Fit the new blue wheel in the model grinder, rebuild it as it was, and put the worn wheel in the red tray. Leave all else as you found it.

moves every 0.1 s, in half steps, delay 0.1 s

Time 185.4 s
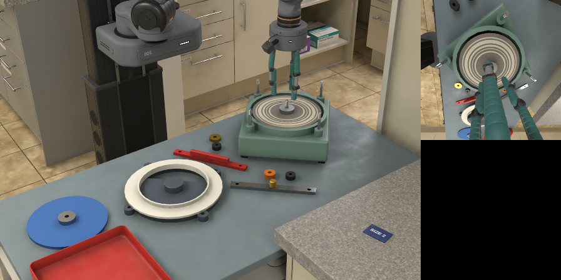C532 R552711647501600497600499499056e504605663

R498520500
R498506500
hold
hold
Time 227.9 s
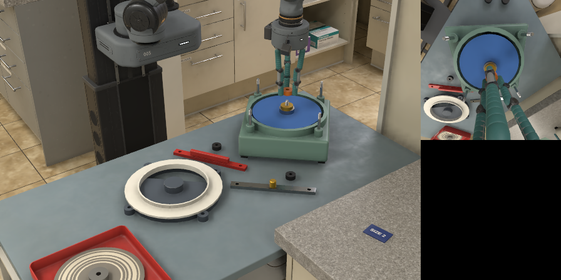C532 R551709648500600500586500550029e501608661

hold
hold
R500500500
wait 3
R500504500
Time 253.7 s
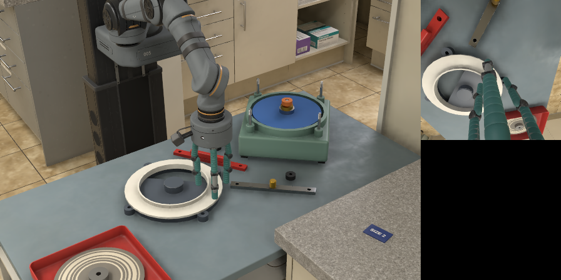C532 R497734570500600500591500458066e472631614

hold
hold
hold
R500512502
R500526502
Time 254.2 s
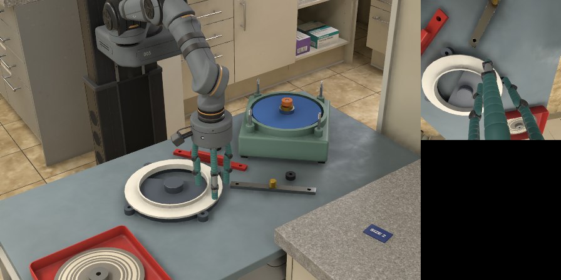C532 R498734570500600500591500458066e472632614

R500532500
R500530498
R500520500
R500512500
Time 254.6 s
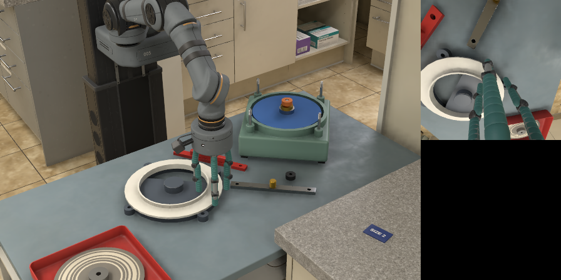C532 R498740570500600500591500458066e472635613

hold
hold
R500500500500500500479
hold
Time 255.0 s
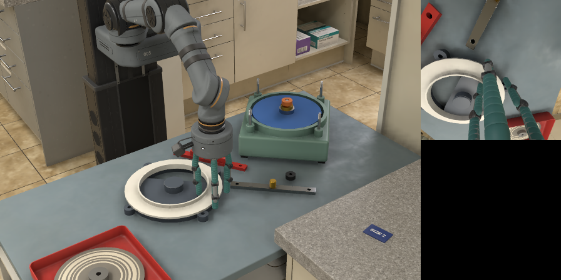C532 R498741570500600500591500458066e473636613

hold
hold
hold
hold
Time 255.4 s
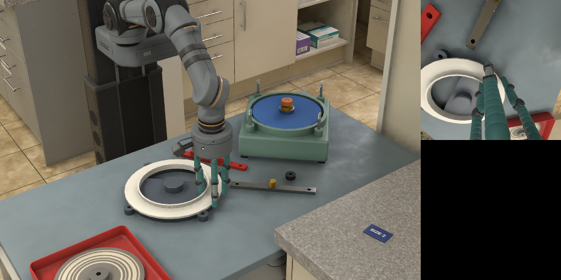C532 R498741570500600500591500458052e473636613

hold
R500498500500500500490
hold
hold
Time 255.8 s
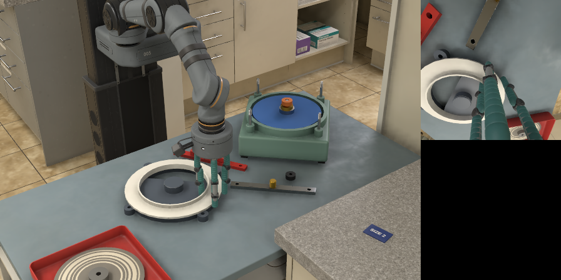C532 R498741570500600500591500458052e473636613

R500500500
hold
hold
hold
R512494498
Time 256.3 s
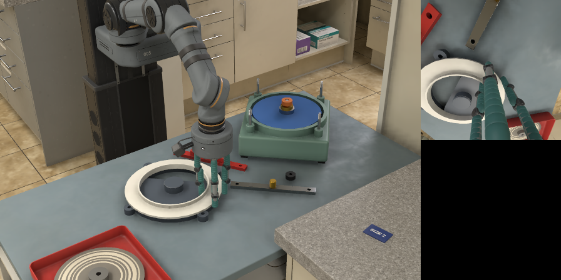C532 R498741570500600500591500458051e473636613

R523488495
R534480495
R536474495
R524472497
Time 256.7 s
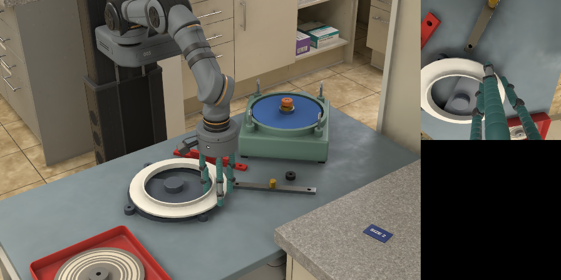C532 R503738569500600500591500458051e477636613

R508472498
R500466498
R498456502
R509440514500502502500
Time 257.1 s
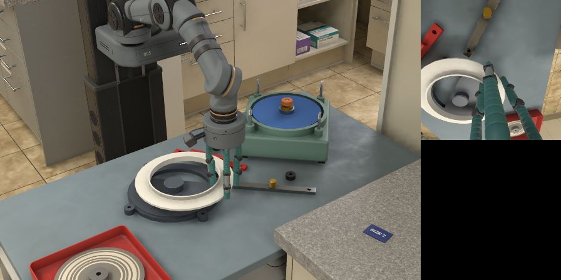C532 R505733569500600500591500458051e477634614

R518426527500504502500
R526414535500510502500
R529408539502516502500
R537414550502530502500
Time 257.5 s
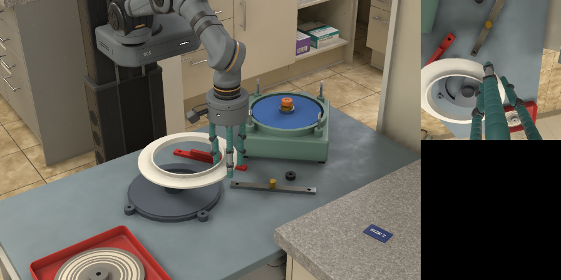C532 R508718573501600499589499455051e477624620

R543428560500546502500e513460544
R548454566500558502500e517470543
R546474566502564502500
R546490564502568502500
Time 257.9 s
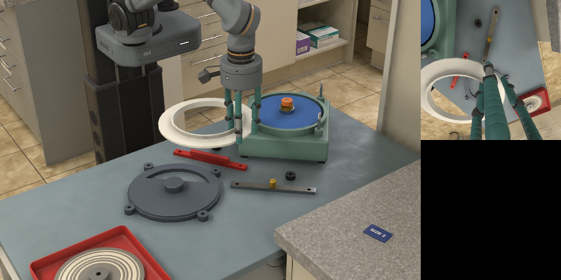C532 R517702585501600499570499429051e480614629

R545498560500570502500
R544498562502570502500
R544498564502568502500
R549498569502568502500
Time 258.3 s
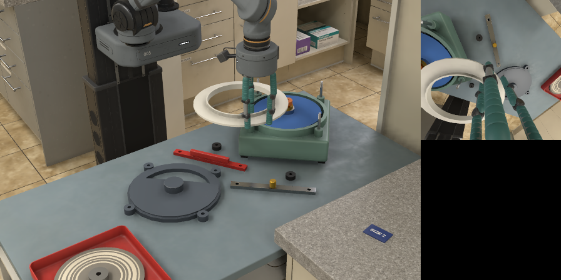C532 R528701600500600499518499402051e486610638

R554500573502564502500
R554506573502550502500
R546512566502532502500
R530520545502516500500
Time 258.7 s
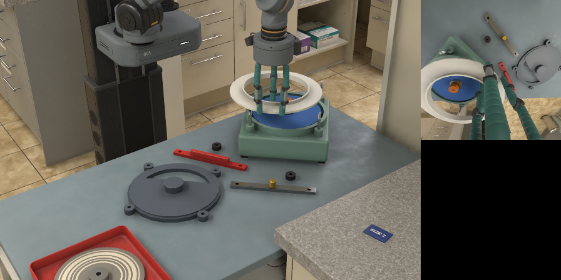C532 R538702614500600499479499402051e492609644

R515522523
R504514509
R500504502
hold
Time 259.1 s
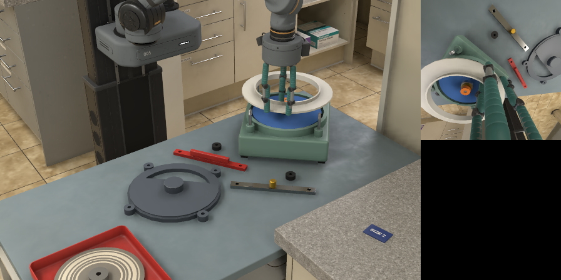C532 R543706620499600500472499404051e496610647

hold
R500498500502502500500
hold
hold
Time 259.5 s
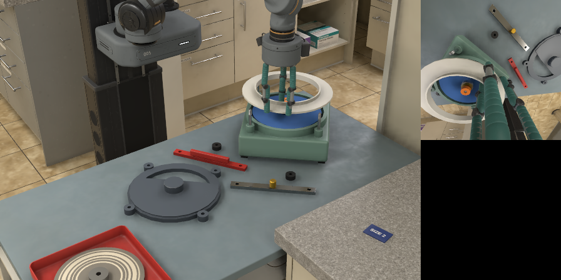C532 R543706620499600500471500404051e496610647

R502504498502500498500
R502508498
R500512498
R500516500
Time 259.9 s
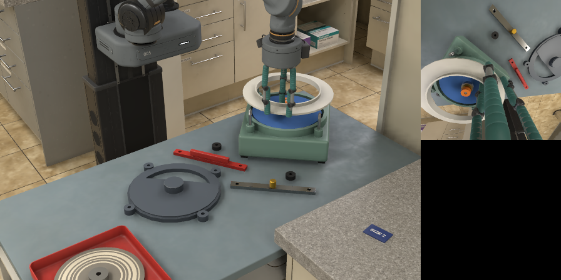C532 R543708620500600500471500404051e496611646

R500522500
R500528500
R498530500
R498530500
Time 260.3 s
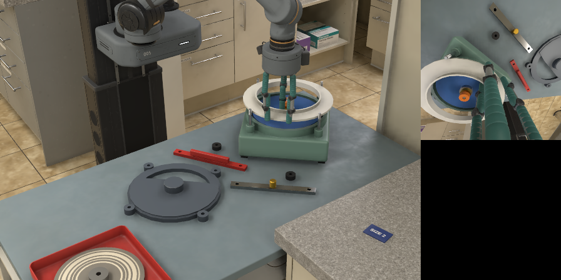C532 R543714620500600500471500404051e497613645

R498530502
R500530502
R500522500
R500514500
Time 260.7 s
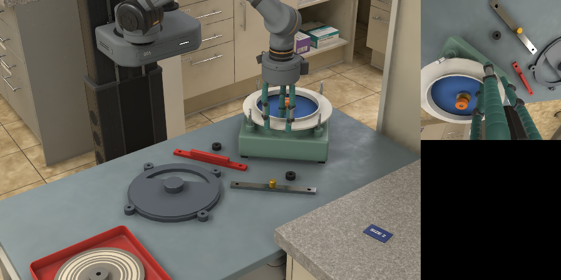C532 R543720620500600500471500404051e499616644

hold
hold
hold
R500500500500500502500
hold
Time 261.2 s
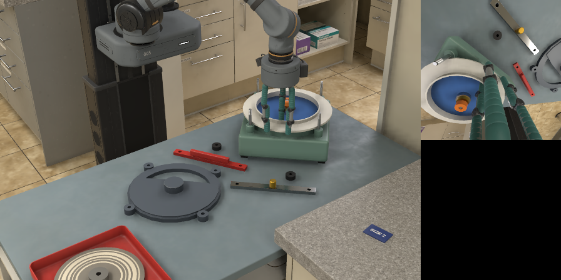C532 R543721620501600500471501404051e499617644

hold
R500502500498500502514
hold
hold
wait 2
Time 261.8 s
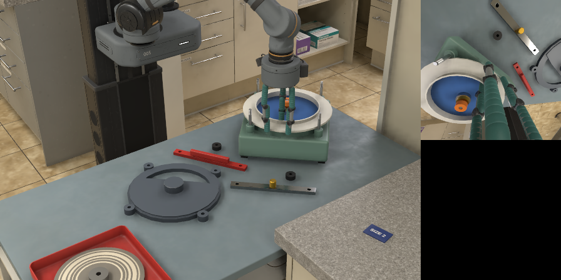C532 R543721620501600500471500404053e499617644

hold
hold
hold
hold
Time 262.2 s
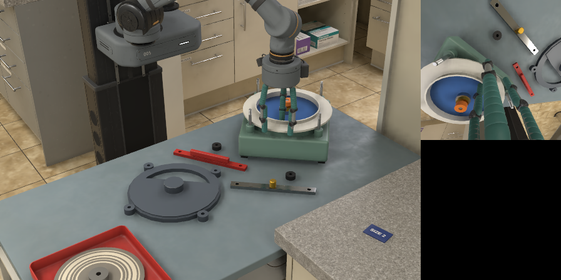C532 R543721620500600500471500404066e499617644

hold
R500478500
R500452500500502500500
R498424498500508498500
R489412494500516500500
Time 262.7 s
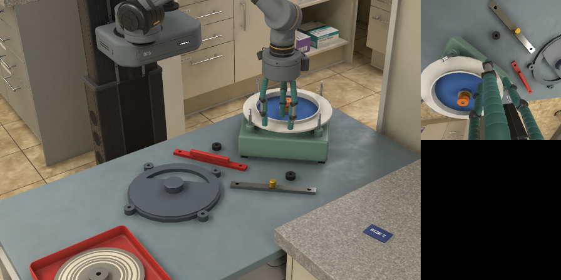C532 R543712620500600500469500405066e497612646

R461426480500520500500
R431454463500520500500e438474488
R411480453502520502500
R404494453502520502500
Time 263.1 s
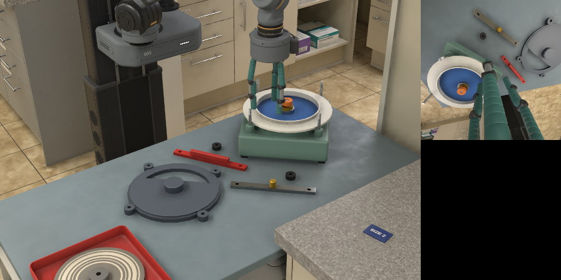C532 R530700613500600500455500411066e485606644

R406506452500520500500
R409514454500520500500
R411528455500520502500
R413540455500522502500
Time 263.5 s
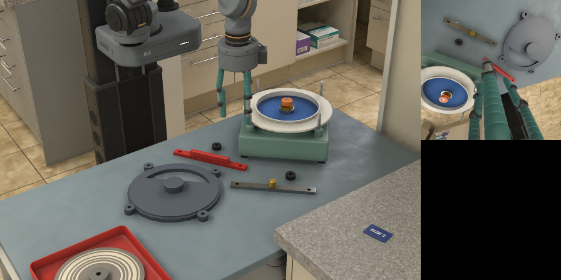C532 R513702604501600500444500417066e475604641

R417550456500520500500
R420552458500520500500
R418552460500520500500
R418550460500520500500
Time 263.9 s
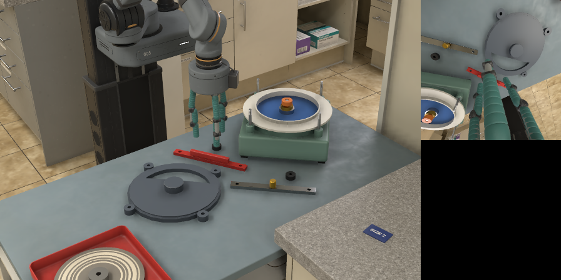C532 R493714594500600500430501428066e464607632

R418552458498520500500
R422552459498520500500
R431552465500520500500
R445550471500520500500
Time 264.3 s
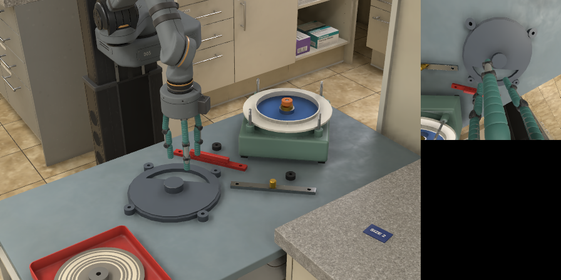C532 R476726585501600500420501440066e456613623

R465544481498514500500
R486532491498508500500
R498516498
R500506500
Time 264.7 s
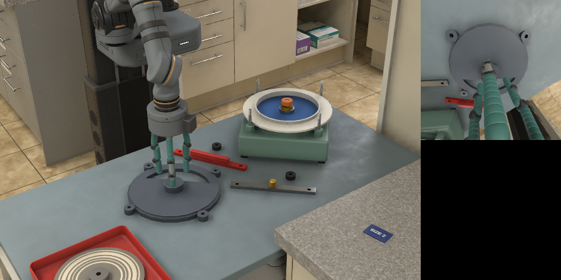C532 R471733582500600500416500446066e454617619

hold
hold
hold
R500512500
R500526502
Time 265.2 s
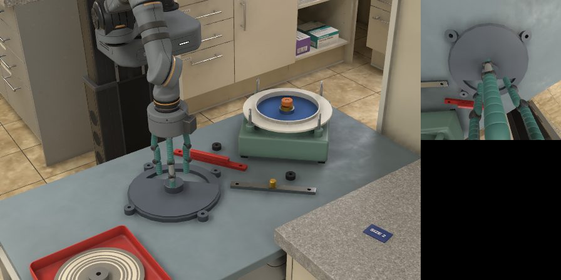C532 R471733582500600500416500446066e454617620

R500532500
R500530500
R500520500e497518496
R500510500
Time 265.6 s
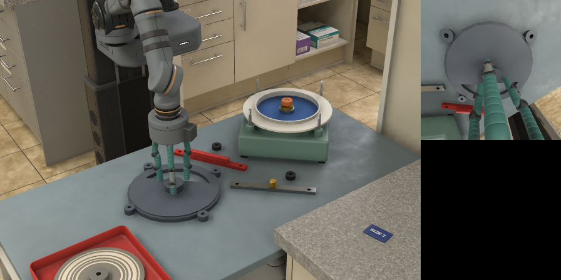C532 R471740582500600500416500446066e455622617

R500502500500500500500
hold
hold
R500500500500500500479
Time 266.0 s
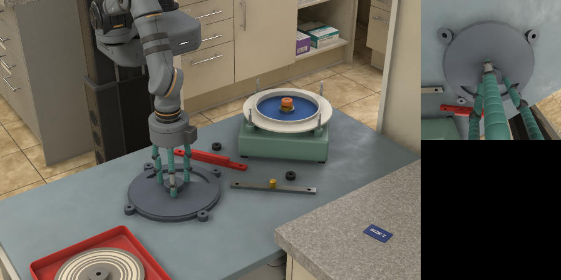C532 R471741582500600500416500446066e455622617

hold
hold
hold
hold
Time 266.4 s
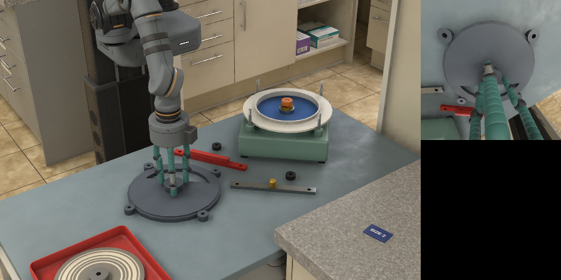C532 R471741582500600500416500446054e455622617

hold
hold
R500500500500500500493
R500500500500500500504
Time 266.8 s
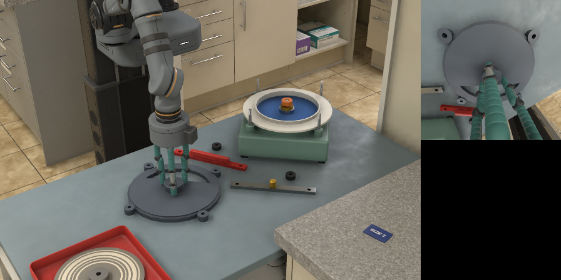C532 R471741582500600500416500445050e455622617

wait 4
R500476500
R502450502
R512420508
R522402518
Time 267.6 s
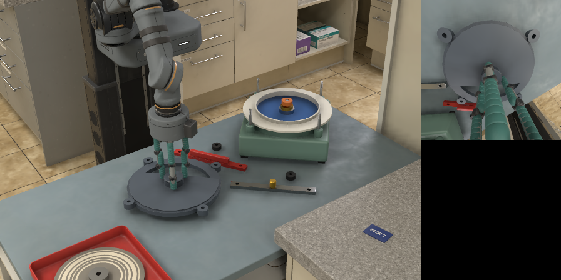C532 R472734583500600500416500446050e454619619

R535396523
R543402530
R548408535
R553412540
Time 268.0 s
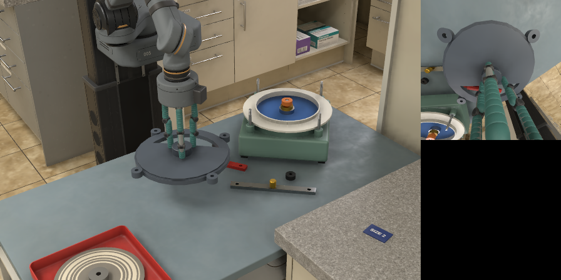C532 R480711589500600500416500446050e455605632

R565424546
R574440552
R582460559
R586478562
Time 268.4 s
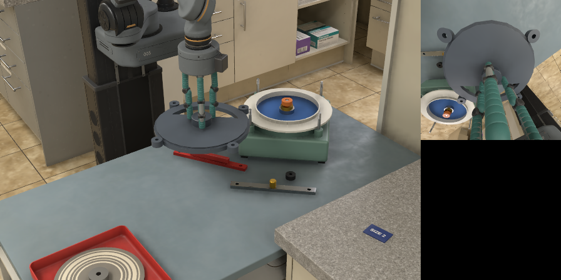C532 R496698600500600500416500446050e462599641

R587490564
R587496566
R587498566
R589498565
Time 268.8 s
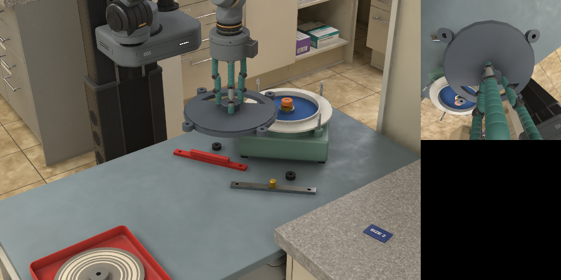C532 R514697614500600500416500446050e473598647

R589496563
R587496564e554514523
R587498564
R585498564
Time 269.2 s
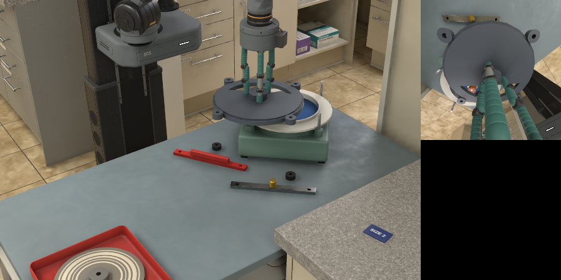C532 R533697628500600500416500446050e485601653

R580498559
R570500551
R549504537
R531506522
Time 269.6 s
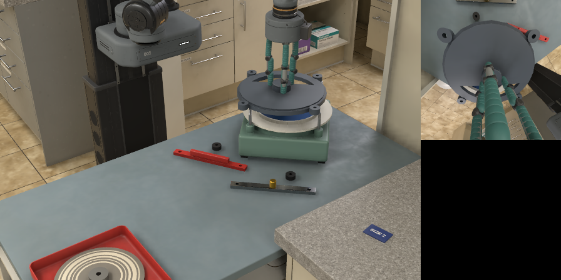C532 R548698639500600500416500446050e496604658

R514502509
hold
R498496500498500500500
hold
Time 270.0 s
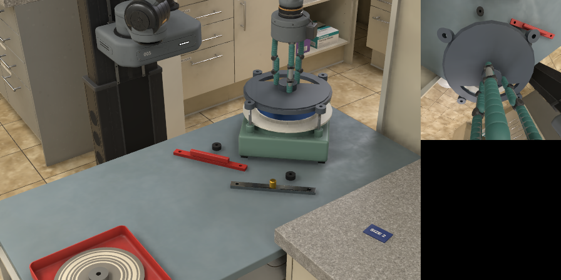C532 R550698640500600500416500446050e498605658

hold
R500498500
hold
hold
R501500516
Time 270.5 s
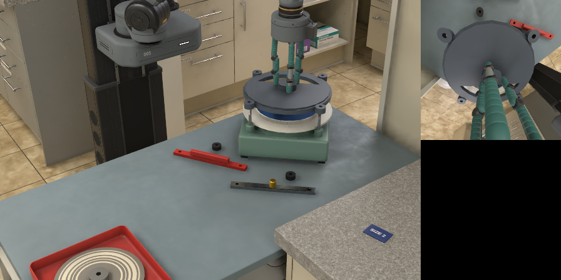C532 R550698640500600500416500446050e498605658

R504504530
R505506534
R504508528
R502508518
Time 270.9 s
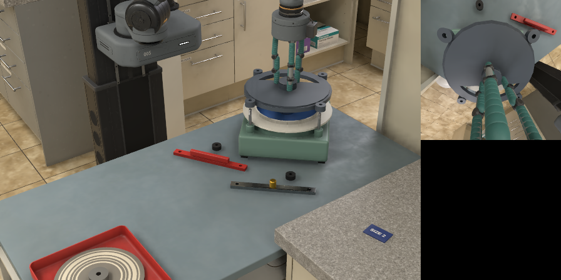C532 R551700647500600500416500446050e499604661

R500508508
R500506502
R500506500
R500506500
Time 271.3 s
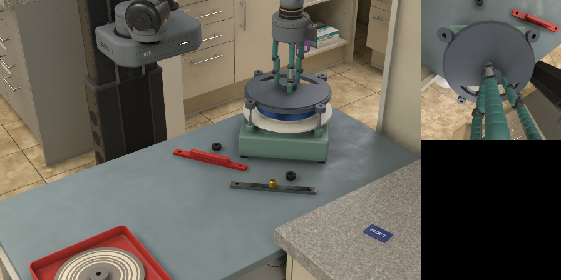C532 R552703648500600500416500446050e500605662

R498510500
R498518500
R498524500
R500516500
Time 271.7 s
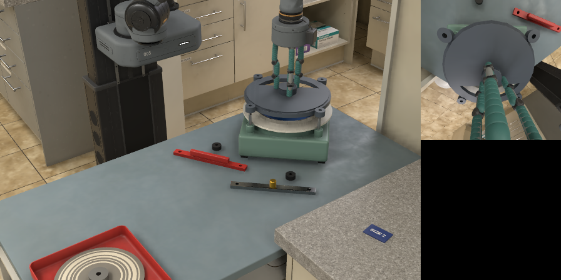C532 R551706648500600500416500446050e500606661

hold
hold
hold
hold
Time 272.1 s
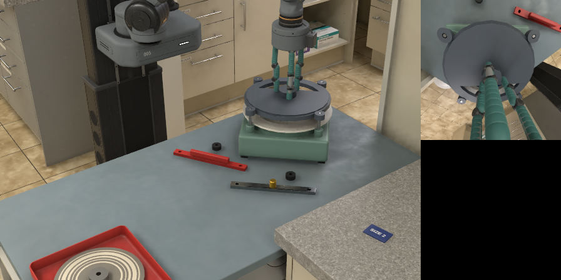C532 R551708648500600500416500446050e501607661

hold
R500498500500498500500
hold
R500498500
R500498500500502500500
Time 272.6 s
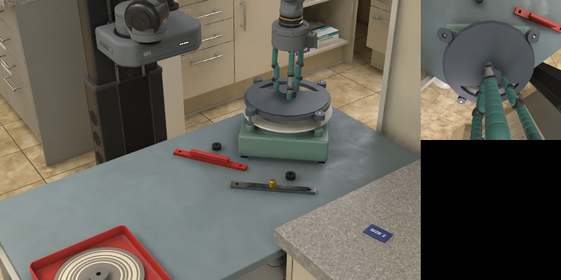C532 R551708647500600500416500445050e501607661

R500500500500500500500
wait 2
R500498500
hold
R498500500
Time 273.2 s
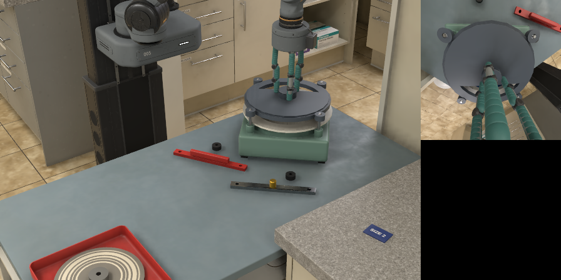C532 R551708647500600500416500445050e501607661

R500502500
R500504500
R500502500500500498500
hold
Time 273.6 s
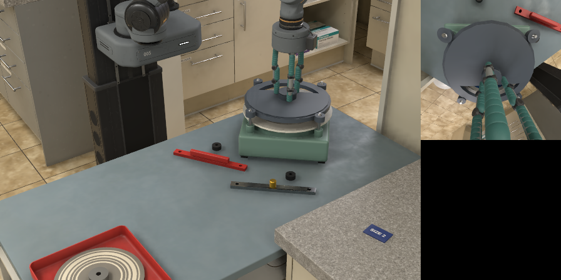C532 R551709647500600500416500445050e502608661

hold
hold
R500514500
R500528500
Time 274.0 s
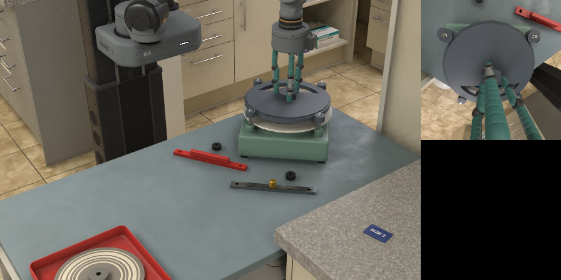C532 R551710647500600500416500445050e501607661

R500526500
R500512500
R498502500
R498500500
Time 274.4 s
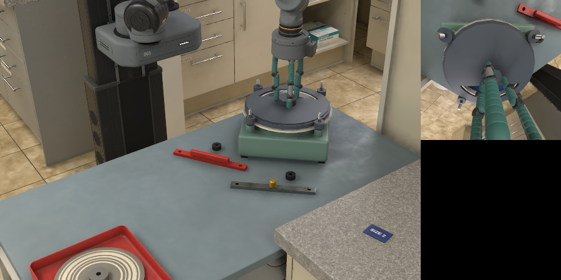C532 R552714647501600500416501445050e503610660

hold
hold
R500500500498500502515
hold
hold
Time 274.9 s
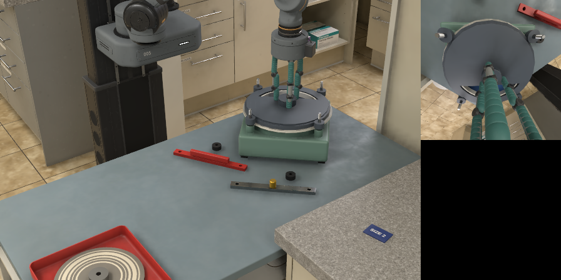C532 R551714647500600500416500445054e503610660

R500502500500500500500
hold
R498500500
hold
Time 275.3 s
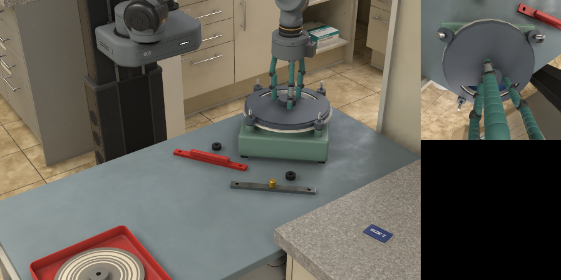C532 R551715647500600500416500445065e503610660

hold
hold
R500478500500504500500
R499454496500506500500
R496436478500506500500
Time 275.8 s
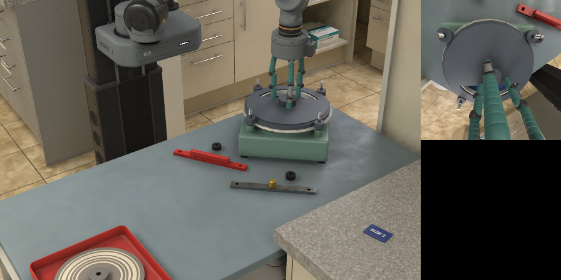C532 R551711647500600500415500447065e502608661

R489434457500506500465
R485456428500506500500
R479482408500506502500
R476498397500506502500
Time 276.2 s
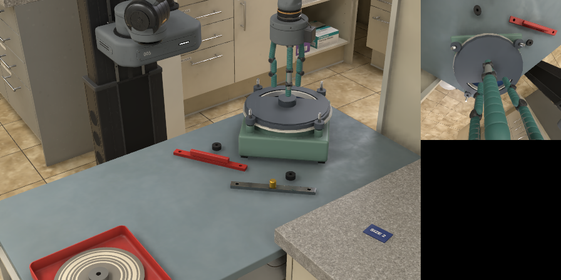C532 R549700636500600500413500450055e498606655

R478502396500508500500
R476502397500508500500
R477502399498506500500
R478516403498506498500
